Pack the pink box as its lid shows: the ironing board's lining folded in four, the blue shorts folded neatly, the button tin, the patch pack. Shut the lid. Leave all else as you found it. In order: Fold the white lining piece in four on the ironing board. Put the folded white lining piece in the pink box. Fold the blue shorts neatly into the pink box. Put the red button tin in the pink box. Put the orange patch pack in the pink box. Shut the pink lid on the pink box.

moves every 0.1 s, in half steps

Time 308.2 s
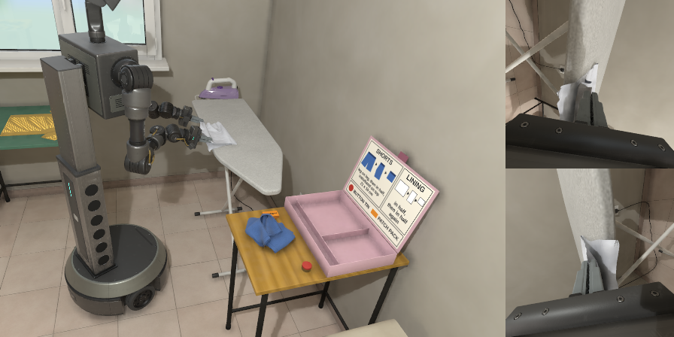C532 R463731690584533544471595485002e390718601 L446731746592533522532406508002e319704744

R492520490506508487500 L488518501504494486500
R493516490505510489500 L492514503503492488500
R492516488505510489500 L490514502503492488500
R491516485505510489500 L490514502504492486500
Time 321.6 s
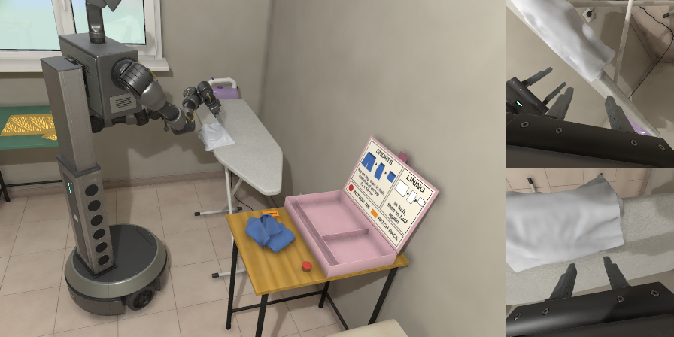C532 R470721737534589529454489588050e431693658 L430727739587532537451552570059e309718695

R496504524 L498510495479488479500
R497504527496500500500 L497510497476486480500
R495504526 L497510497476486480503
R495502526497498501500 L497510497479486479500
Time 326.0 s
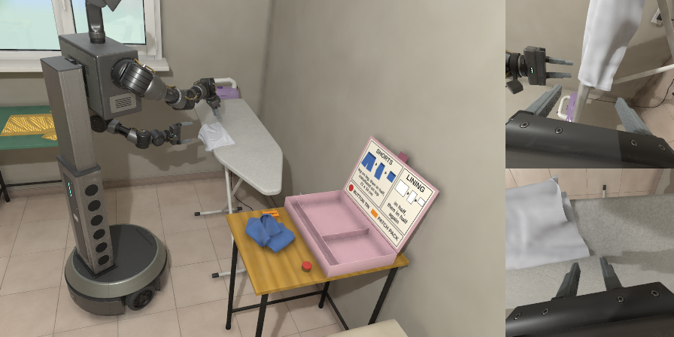C532 R466728762529595514454501589037e428672680 L431742735579506561495600497099e318717696

Le514498550
Le517496549
L500500500500500500511e519494546
R500504500499500502500 L504506500501500498500e522494525
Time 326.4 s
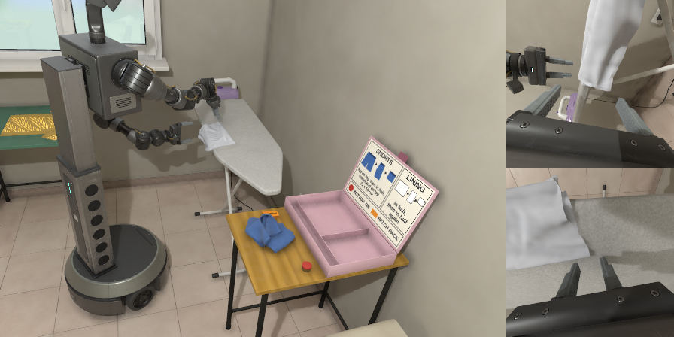C532 R466728762529595514454500589037e428672680 L431742735579505561496600497108e321716706

R500508500498500504500 L512510499502500496500
R500510500 L521508503
R500510500 L528504511
R500512500 L530500516
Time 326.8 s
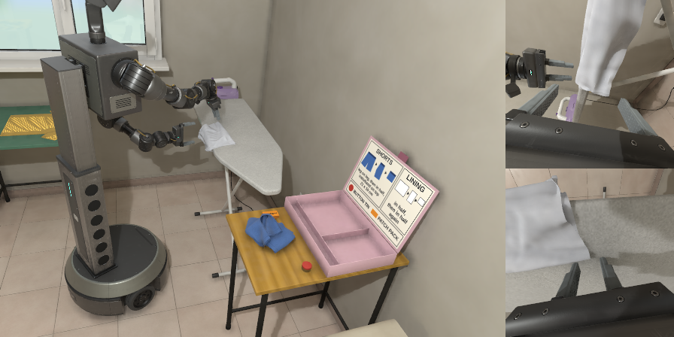C532 R466730762527595514454500589037e428670681 L436744737579504561497600498110e326715706

R500514500 L531498519
R500514500 L531500519
R500514500 L529500518
R500512500 L530498516
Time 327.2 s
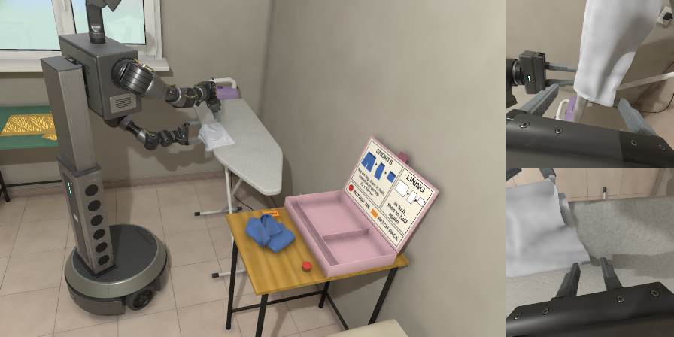C532 R466733762527595514454500589037e427670682 L442744740579504561497600497110e333713706

R501512498 L528498515500500500495
R500512500 L516492507
R500510500 L500488500499500502494
R500508500 L489484495
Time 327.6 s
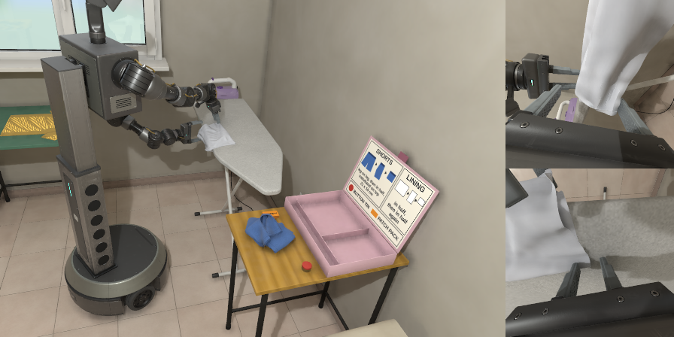C532 R467736762527595514454500589037e427669682 L445742742579504561497600497100e335712707

R498508499 L488484492500500500488
R498506499 L486484492e484504510
R500506500 L484486491500500500489
L484486493
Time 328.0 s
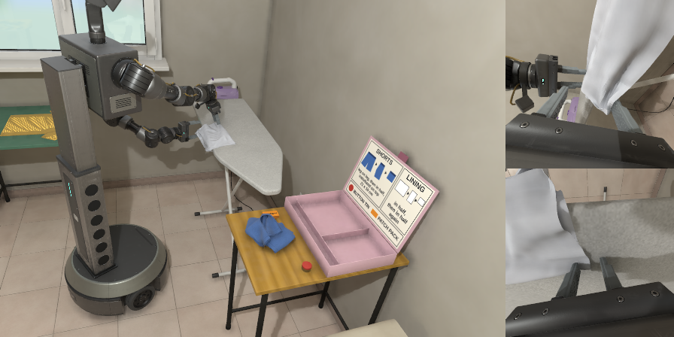C532 R466737762527595514454500589037e427668683 L442739740579504561497600497077e331713709

R500504500 L484488491500500500491
L487488494
L490490493501500498491
L491494496
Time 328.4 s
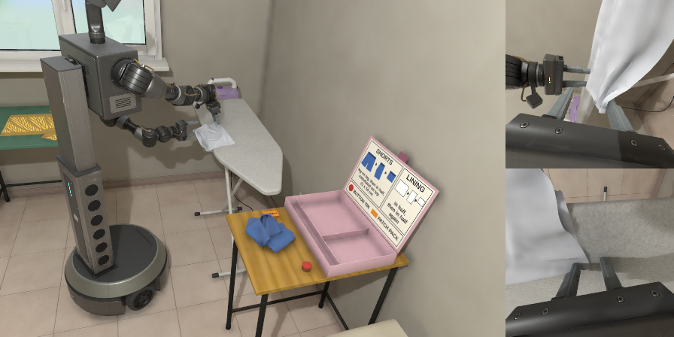C532 R466737762527595514454500589037e427667683 L439736738579504561497600497059e328714709

L491494496500500500491
L493494497
L494494495
hold
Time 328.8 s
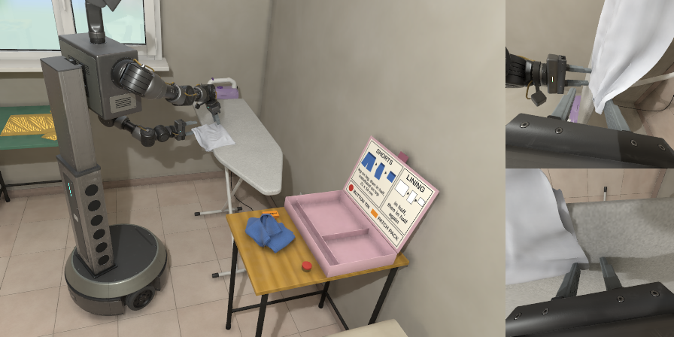C532 R466737762527595514454501589037e427667683 L437735737579504561497600497050e326715710

L498498499
hold
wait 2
L505502502500500500497
L512504508500500500495
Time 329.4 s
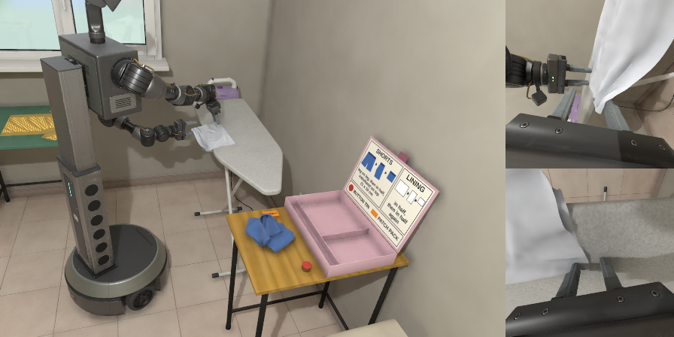C532 R466737762527595514454501589037e427667683 L438735738579504561497600497050e326715710

L514504508
L514504508500500500497
L511504509
L511504509
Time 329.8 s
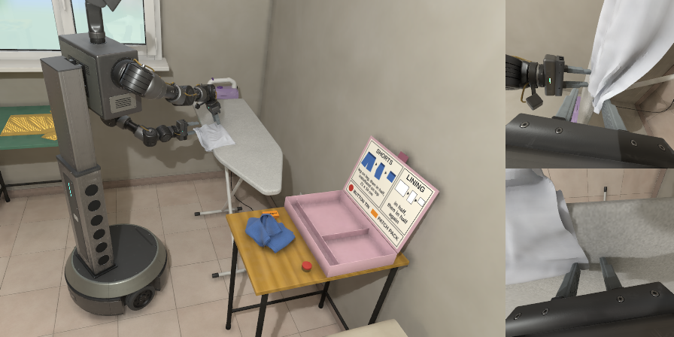C532 R466737762527595514454501589037e427667683 L441736739579504561497600497042e329714710

L514504508
L515504507
L509502504
L501502503500500500497
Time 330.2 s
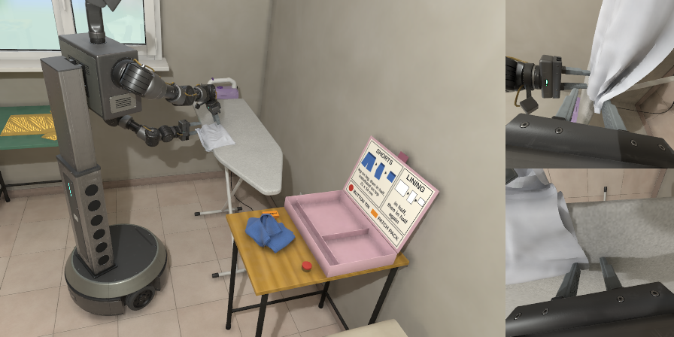C532 R466737762527595514454501589037e427667683 L443737741579504561497600497042e331713709

hold
hold
hold
hold
hold
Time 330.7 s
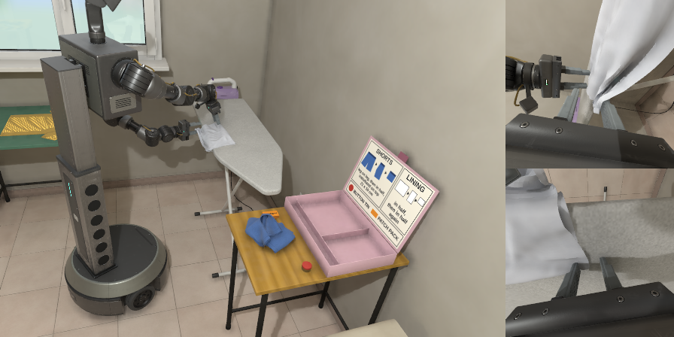C532 R466737762527595514454501589037e427667683 L443737741579504561497600497039e331713709

R501504498500500500495 L504502502498502504496
R502504496500500500491 L505502502497504507491
L507502503494504508500
R502504496502500501495 L505504502495504506495e497498521
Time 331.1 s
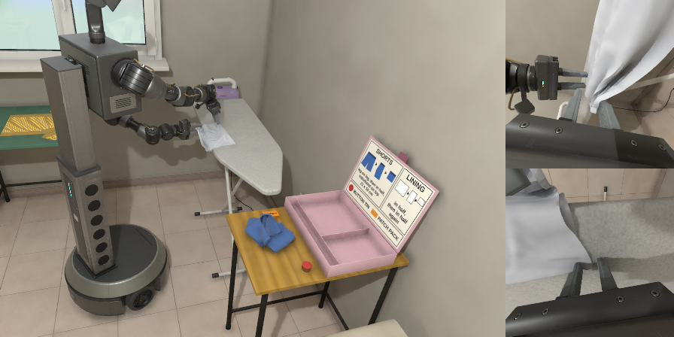C532 R467737762528595514454501589024e427668682 L444737741580509559493600495025e330713711

R502504495 L503506503496502505500
R503504493500500500495 L501506503499502502494
R505504494 L502504501
R505504494500500500494 L501506498500500500495
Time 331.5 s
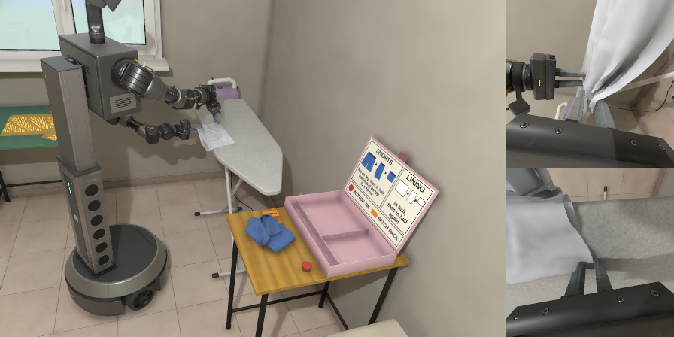C532 R467737761528595514454500589013e427671681 L444738742581510558491599494014e330713714

R503504493 L501506498
R502504495499500502497 L500506500500500500496
R505504494 L499506502500500500495
R502504495500500500497 L500506500500500500496
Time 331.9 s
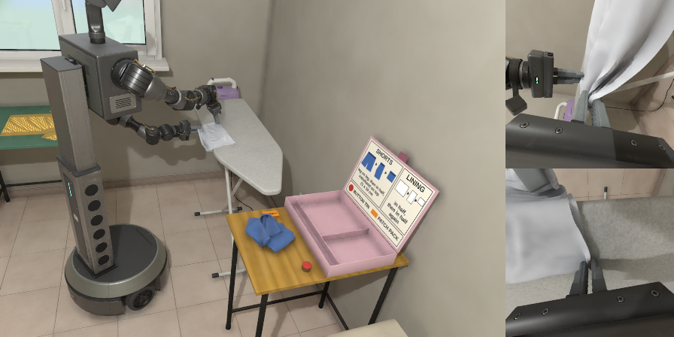C532 R468737760527595514454500589003e428672680 L444740742581511558491599494003e331713713

R502504495 L500504500
L500504500500500500495
R504504495 L500506500
hold
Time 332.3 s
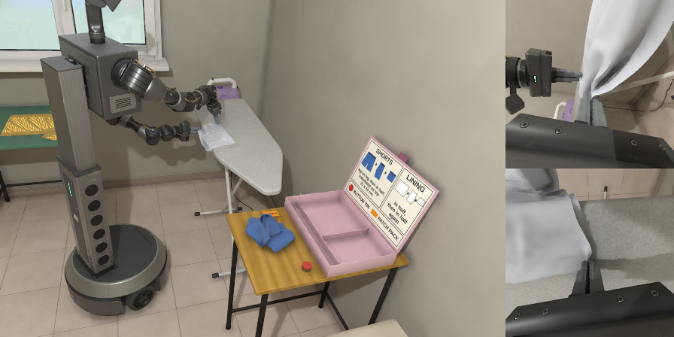C532 R468737759527595515454500589003e428674679 L444741742581510558492599494002e331713712

hold
L502502501
hold
hold
hold
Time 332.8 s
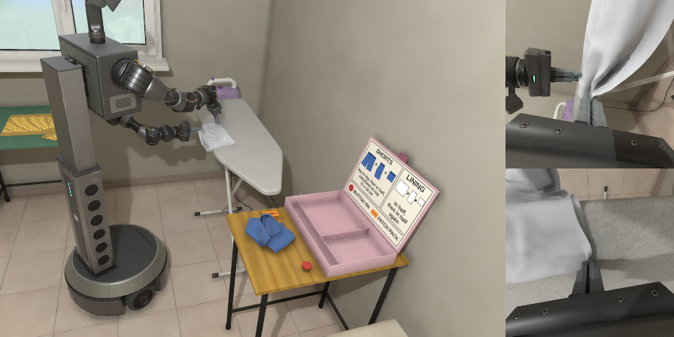C532 R468737759527595515454500589003e428674678 L444741742581510558492599494002e331713712

R502502496 L499498497
L494494495
R504500495 L488490492
R504498495 L485488493
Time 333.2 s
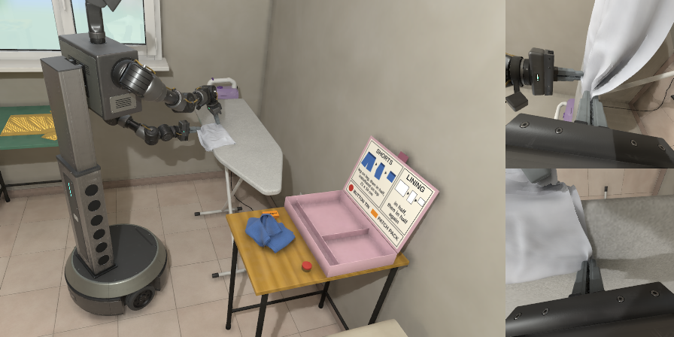C532 R468737759527595514454500589002e428675678 L442739741581511558491599494002e329713712

R502496496 L484490493
R501494498 L484488491
R501496498 L486488492500500500500
R501498498 L491492496
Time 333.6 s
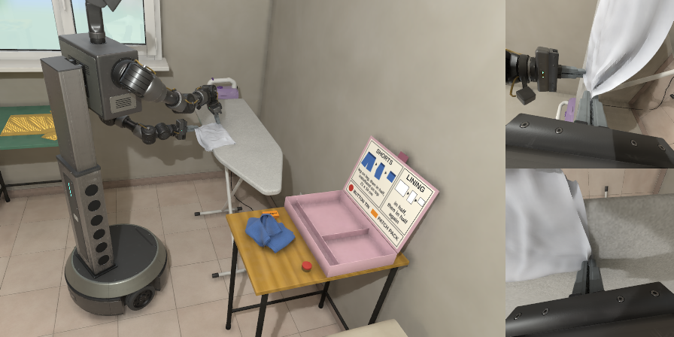C532 R468736758527595514454500589002e429675677 L439737739581511558491599494002e325714713

hold
hold
hold
hold
R500498500e514494498
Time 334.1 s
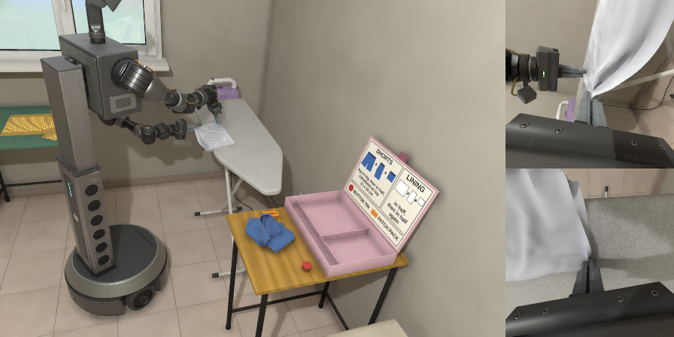C532 R468736758527595514454500589002e429675677 L439737739581511558491599494002e325714713

Re523488497
Re524484500
Re521482503
Re520478505
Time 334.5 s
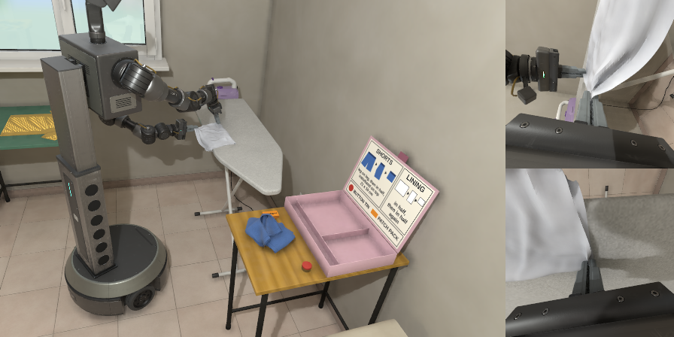C532 R468736758528595514454500589002e433672677 L439737739581511558491599494002e325714713

Re520472509
Re517468512
Re512462517
R500500500e508456521
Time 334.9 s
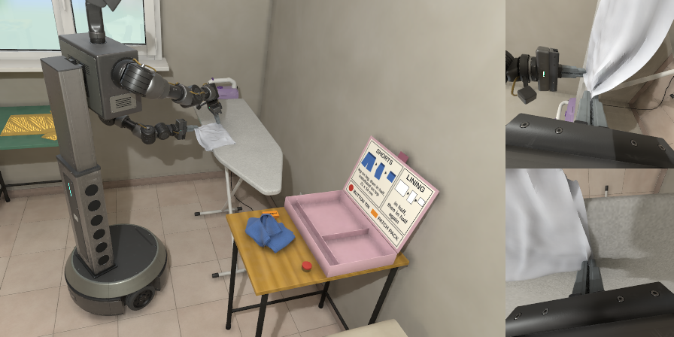C532 R469736758528595514454500589002e436666679 L439737739581511558491599494002e325714713

Re503454523
Re495452526
Re487450529
R499496497e480452528 L500498500502500501500
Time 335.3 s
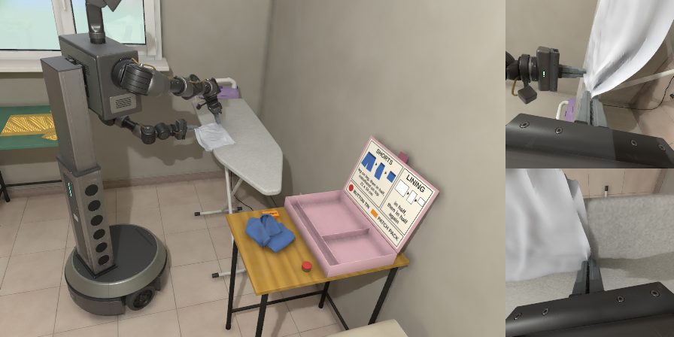C532 R468736758527595514454500589002e436656684 L439737739581511558491599494002e325714713

R502486495e491468516 L501488494510502507500
R506478492e511484500 L500478489519504511500
R508474488e521492492 L501474487525504513500
R507472485e527494488 L501472487526504514500
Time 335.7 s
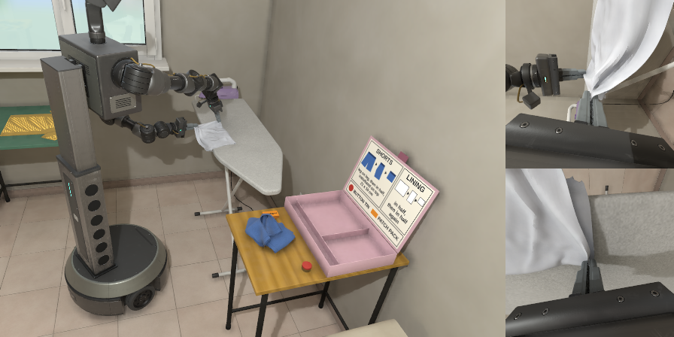C532 R470732757528595514454500589002e437651686 L439732737581509557483598508002e325714714

R506472487e528496486 L501474487526504516500
R505472489e526498486 L500474489526504516500
R507472490 L501474487526504516500
R508474488 L501474487525504513500
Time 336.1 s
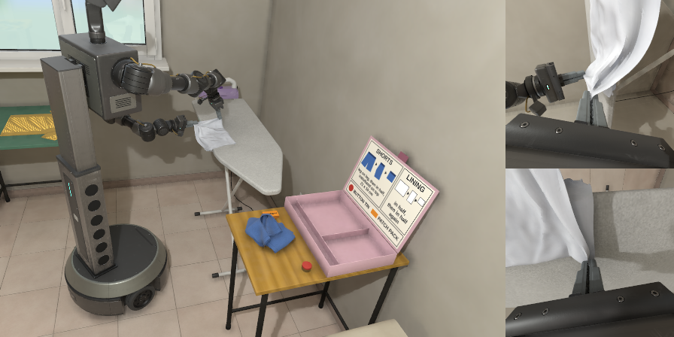C532 R471726754527595514454500589002e443651682 L439727734582508556473592527002e326713717

R506476487 L503476484525504513500e508496512
R507480484502500501500 L505480485524504515500
R508482482503500503500 L507482484524506515500
R509482480503500503500 L508482482524506515500
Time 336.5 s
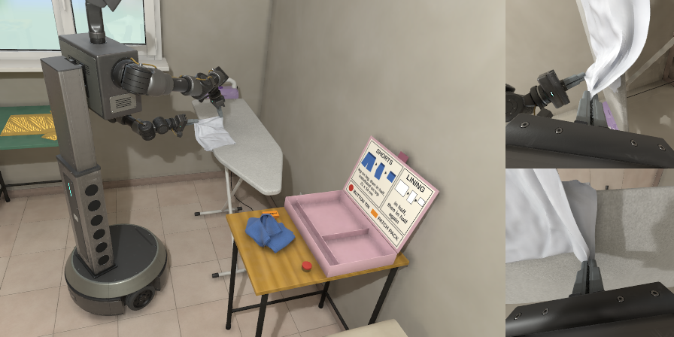C532 R473721751526595516454498589002e448652678 L440723731583507555465583544002e327713719

R508480482504500502500 L506482483524506515500
R506480483504500502500 L506482483524506515500
R507482484 L506482483524506515500
R507482484504498502500 L507482484524506515500
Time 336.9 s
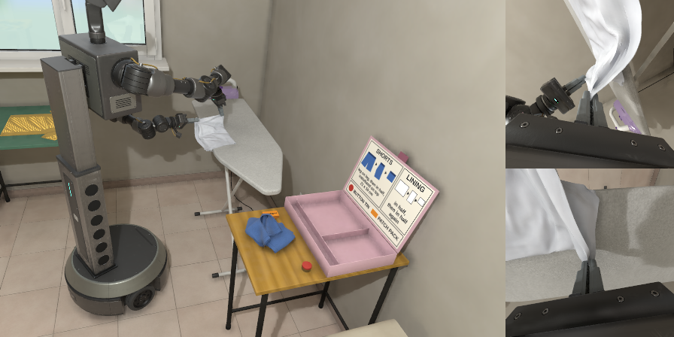C532 R474717747525595518454495589002e453653674 L442719727585507552458569559002e329712720

R508482482 L507482484524506515500e514492513
R508480482504500502500 L508482482524506515500
R509482480506502505500e537484471 L507484479526508514500
R512486475510500507500e549482459 L508484477528508515500
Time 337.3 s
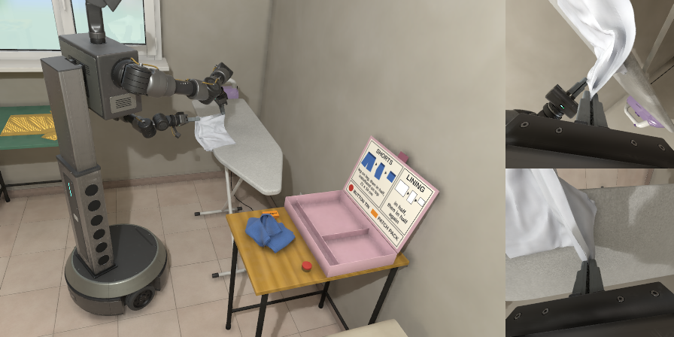C532 R476714743523595523454490588002e459653669 L443715723587506549455552573002e332710722

R511488470510500507500e547496451 L509486476528510515500
R511486472512500508500e540506450 L510486474528510515500
R512486475512500508500e538502449 L512488475531510514500
R512486475512500508500e538498449 L511486476531510514500
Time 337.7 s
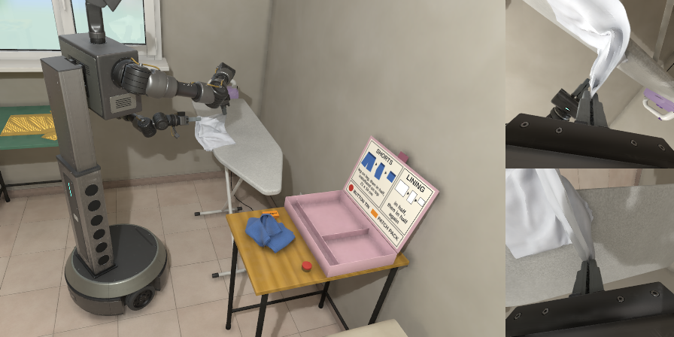C532 R478711737519593531455480587002e468653658 L446713718590506544456529585002e334709724

R512486475512500508500e537496449 L509486476530508516500
R512486475513500506500e532502449 L509486476528508515500
R512484475511498505500 L510486474529510513500
R510488474510500507500 L510490474529510513500
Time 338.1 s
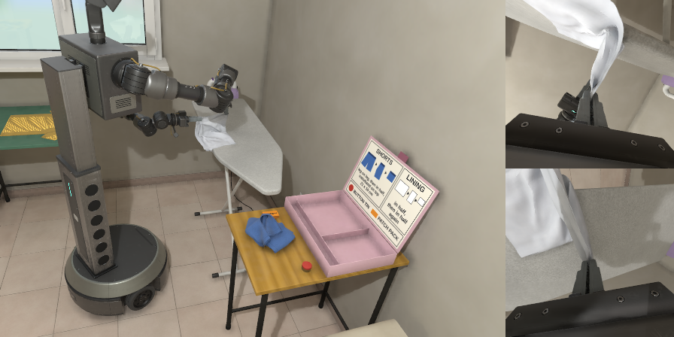C532 R481708732515591539455471585002e475653647 L448710713592506539460505592002e337707725

R509496476512500508500 L509496476527508512500
R511506476511500505500 L508504477525508512500
R511508476511500505500 L510508478526508510500
R511510476510500507500 L510510478528508511500
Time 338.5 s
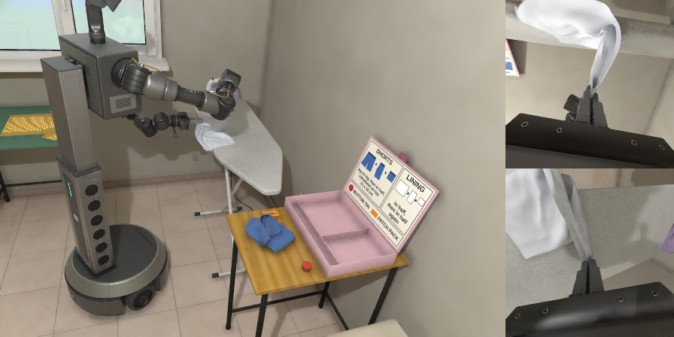C532 R483708727511588546457463582002e478657637 L450711708593506535466484593002e340706725

R510510478510500507500 L508510477526508510500e514490504
R510510478511500505500 L507508479526508510500
R508510477511500505500 L507508479526508510500
R509510476511500505500 L508510477526510510500
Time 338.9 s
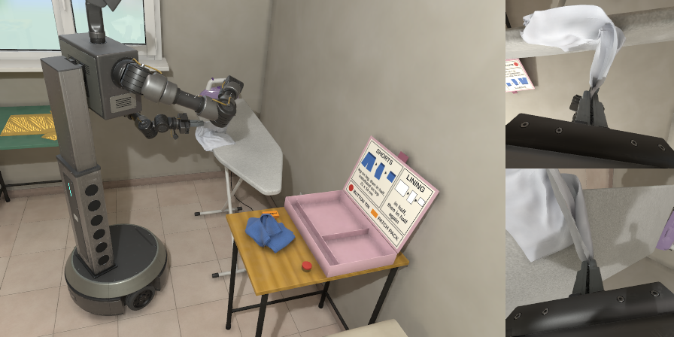C532 R485711722508585552459455579002e479661627 L451713703595506531473464589002e342705725

R511510476511500505500 L508510477526508510500
R510510478510500507500 L508510477526508510500
R509514480510500507500 L507512479527508508500
R508516482511498505500 L507514484527508508500
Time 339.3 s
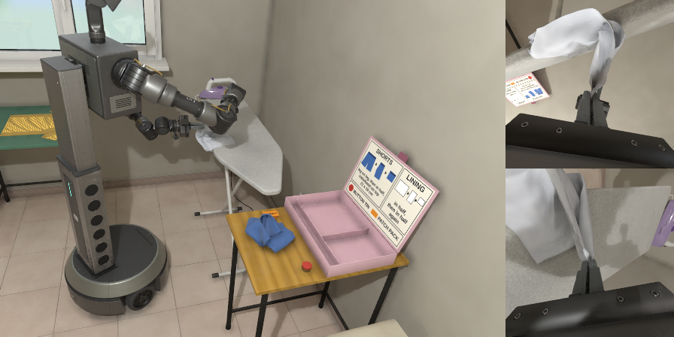C532 R487713717504581559461447575002e479665618 L453715699596506527481446582002e344704725

R506518483511500505500 L506516483527506508500
R506518481511500505500 L506516483527506508500e514494498
R507516484511500505500 L506516483528506506500e516494499
R510516483511500505500 L507516485528506506500
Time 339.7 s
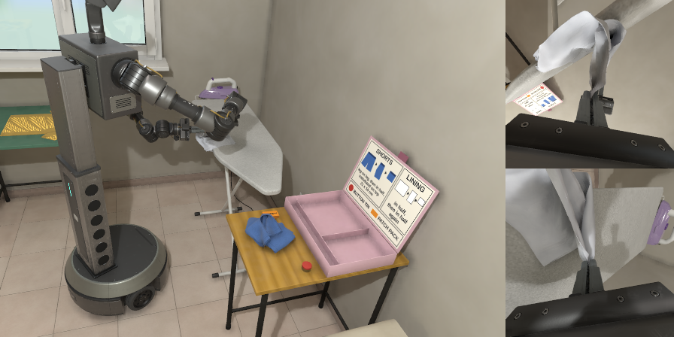C532 R488717713501576565463440571002e478669609 L455719695597506524487429569002e347703724

R507518484510500507500 L507516484527506508500
R506518481511500505500 L506516483527508508500
R506516483511500505500 L506518483527508508500
R507516484509500504500 L505516485525506507500
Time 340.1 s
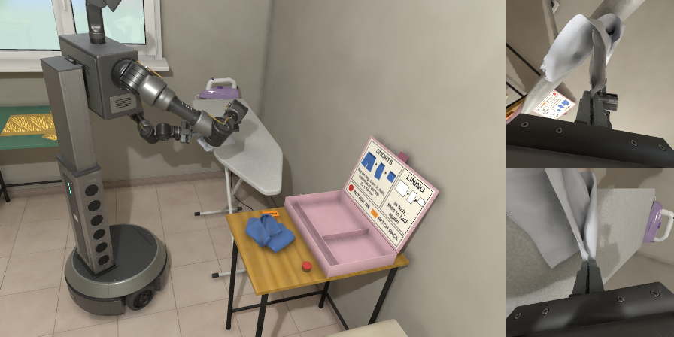C532 R490721710498571570465434566002e477672602 L456722692598507520495416554002e349702723

R505510489505500502500 L502510490515504505500
hold
hold
hold
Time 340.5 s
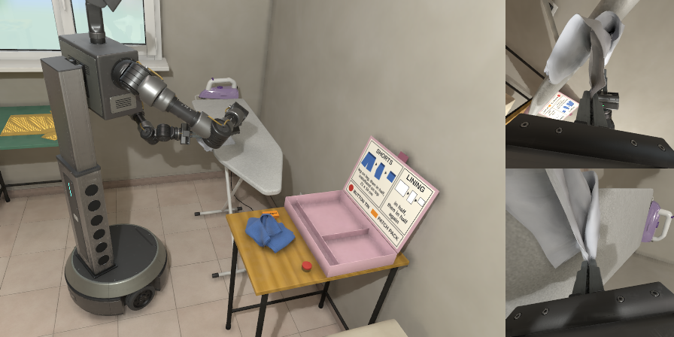C532 R490722709497570571466432565002e476673600 L456723691598507519496414550002e350702723

hold
R503510497501500503500 L502508495513500501500
R506518492503498503500 L507516490524502504500
R507522490505498504500 L508520486528504506500
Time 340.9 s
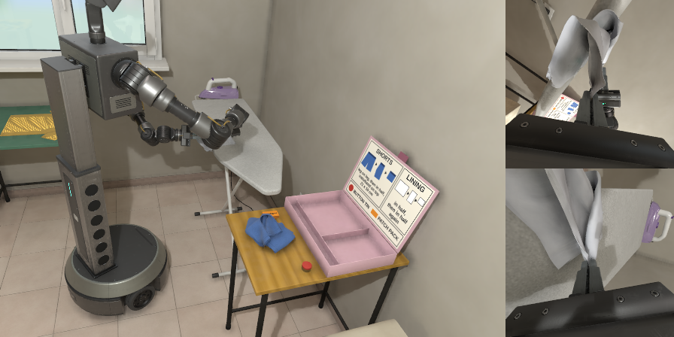C532 R491724708496569572466431564002e475674599 L457725690598507519498409541002e351702721

R507522490505498504500 L506520487528504506500
R504522491505498504500 L505518489526504505500
R505520494503498503500 L505518489526502505500e514494484
R505520494503498503500 L504518491523502504500
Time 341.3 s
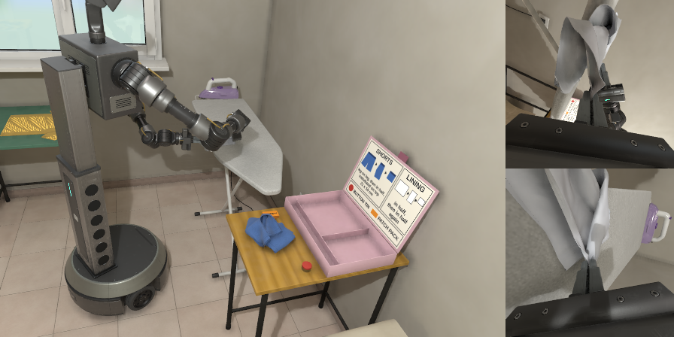C532 R492728706492567574467428561002e474676598 L459729687598507518502402522002e353701718

R505522494 L504518491518502504500
R505520494501500503500 L503516493516502503500
R504518495503500503500 L503516493516502503500
R504518495 L502516495516500503500
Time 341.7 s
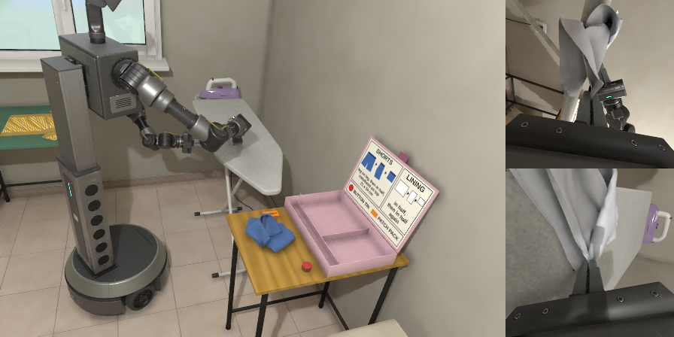C532 R493733705490565575469426560002e473677598 L460733686598506518505401510002e354701715

R504516495502500501500 L502514495514500504500
R503510497 L502510496
R501504498 L501504498504500502500
hold
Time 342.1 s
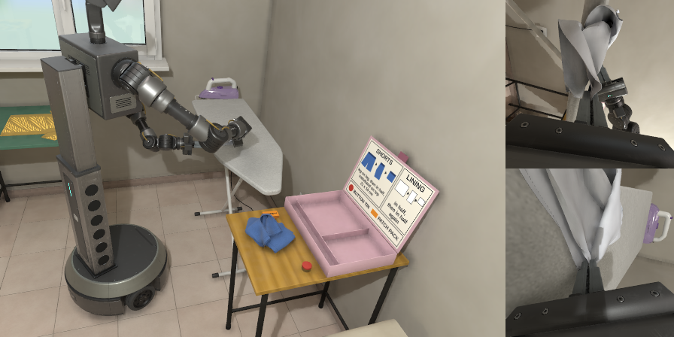C532 R494735704490565575469426560002e473678598 L460735685598507518506400505002e355701712

R500500500500500500500
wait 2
R501500498
R502500495
R503502493
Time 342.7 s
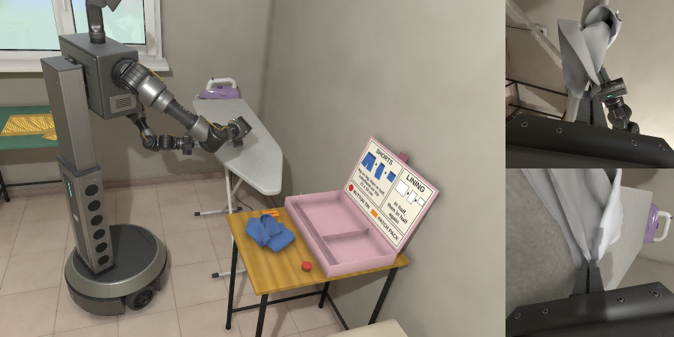C532 R494735704490565575469426560002e473678597 L460735685598507518506400505002e355701712

R503502493
R503502493
R503500493500500500506
hold
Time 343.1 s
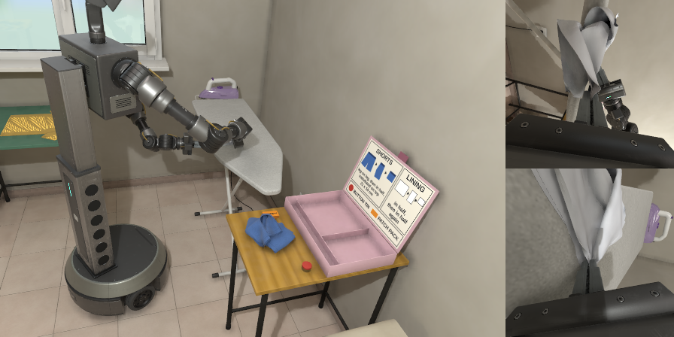C532 R495735702490565575469426560006e473677596 L460735685598507518506400505002e355701712

R498496499500500500507
R498496499
R501498498500500500507
R500496500
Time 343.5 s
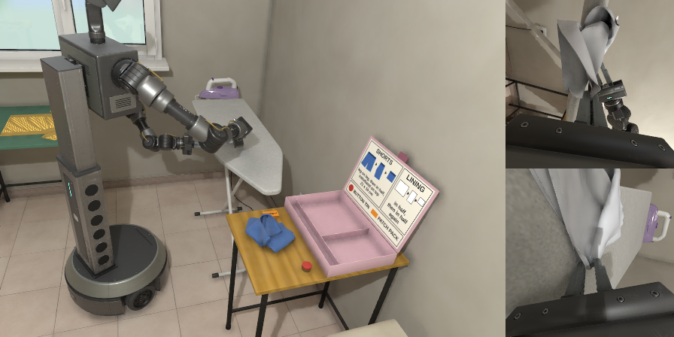C532 R495734702490565576469426559019e473677596 L460734685598507518506400505002e355701712

R501498498500500500503
R504496491
R507496484
R508492482
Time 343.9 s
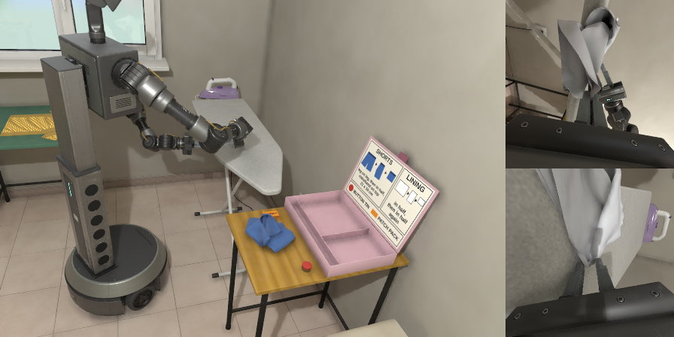C532 R496734700490565576469426559022e473677594 L460735685598507518506400505002e355701712

R508490482500498500503 L498500499500500500514
R508486482498500499500 L498500499500500500506
R508482482 L499498502499500502512
R505480480496500498500
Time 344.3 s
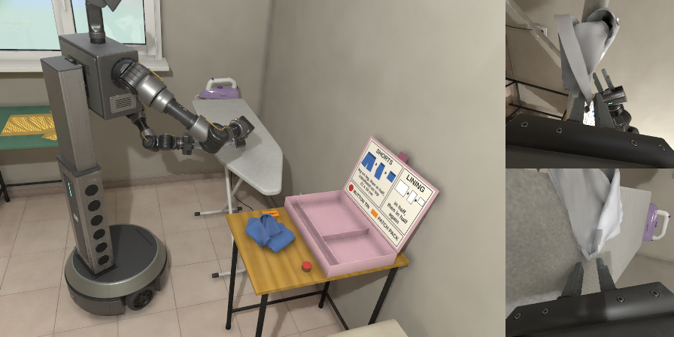C532 R497731696490565575469426560025e474674591 L460735685598507518507400505014e355701713

R505480478 L500498500500500504508
R507480479496500498500
R506480481496500498503 L498498499498500504505
R503480484 L491506500498500505500
